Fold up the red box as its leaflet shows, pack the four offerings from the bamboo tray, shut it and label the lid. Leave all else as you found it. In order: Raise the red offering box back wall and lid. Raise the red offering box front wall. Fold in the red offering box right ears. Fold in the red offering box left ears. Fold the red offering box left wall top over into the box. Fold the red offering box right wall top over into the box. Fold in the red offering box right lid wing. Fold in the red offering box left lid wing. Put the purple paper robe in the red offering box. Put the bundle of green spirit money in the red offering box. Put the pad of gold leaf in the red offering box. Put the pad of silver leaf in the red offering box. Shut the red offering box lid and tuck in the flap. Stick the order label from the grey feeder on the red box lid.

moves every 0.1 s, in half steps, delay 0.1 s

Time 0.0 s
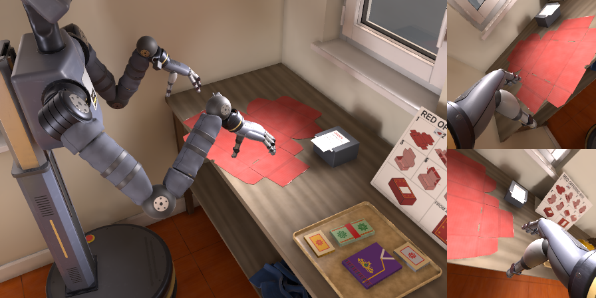C539 R512723520500600500597500524096t515488623i521606624m504606625r487607622l472604602e445715460 L452717605500600500403500476096t515512623i521394624m504394625r487393622l472396602e384730622

hold
B500500496
B501500487
B502500473
R501500497 L501500497 B503500459
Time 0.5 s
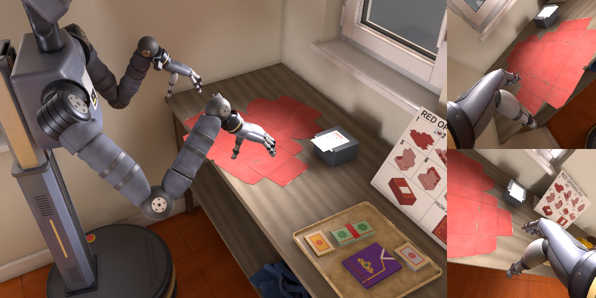C539 R512723516500600500598500522096t515488623i521606624m504606625r487607622l472604602e444715459 L454717603500600500402500479096t515512623i521394624m504394625r487393622l472396602e385730622

R500500496 B504500448
R500500496 B504500439
L501500497 B505500432
R499500498 B505500427
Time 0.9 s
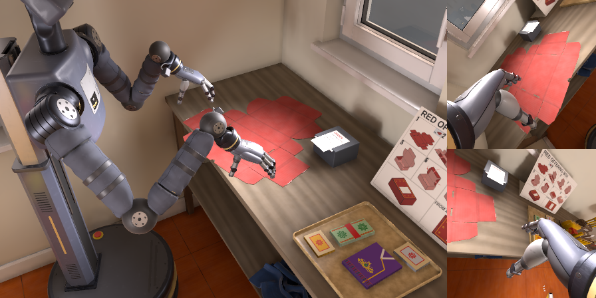C539 R509723492500600500600500505096t515488623i521606624m504606625r487607622l472604602e433715448 L466717587500600500400500495096t515512623i521394624m504394625r487393622l472396602e400730618

B505500424
R499500498 B505500424
B505500427
B505500433
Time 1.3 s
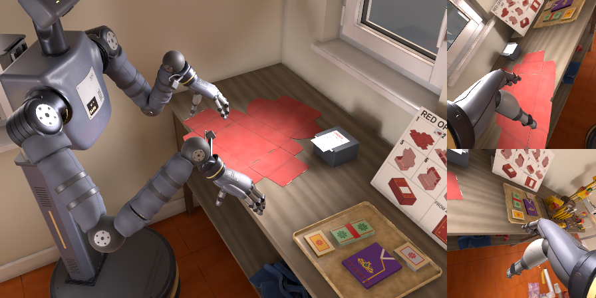C539 R498723459500600500598500483096t515488623i521606624m504606625r487607622l472604602e415715434 L478717562500600500402500517096t515512623i521394624m504394625r487393622l472396602e420730607

B504500441
B504500450
B503500461
R501500504 B502500474
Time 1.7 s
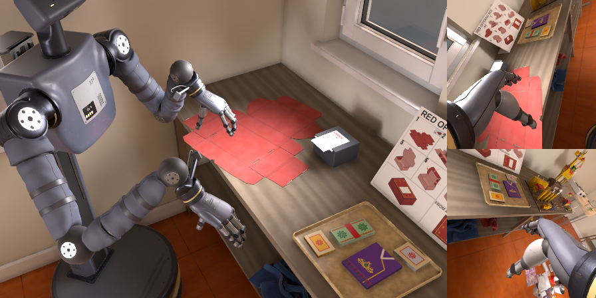C539 R485723437500600500594500466096t515488623i521606624m504606625r487607622l472604602e397715426 L483717541500600500406500534096t515512623i521394624m504394625r487393622l472396602e434730595

L500500504 B501500488
R502498506 B507500497
R501498504 B520500501
B535500501
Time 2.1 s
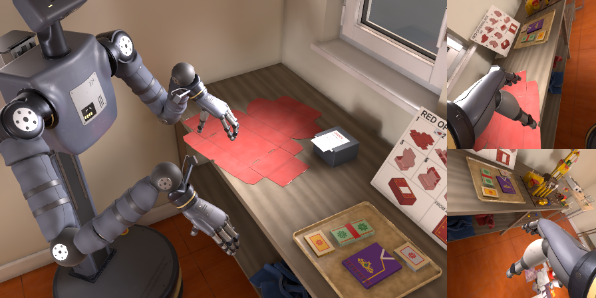C539 R484722433500600500593500463096t515488623i521606624m504606625r487607622l472604602e394715424 L484716537500600500407500537096t515512623i521394624m504394625r487393622l472396602e439730591

B546500501
B548500500
B540500500
B525500500
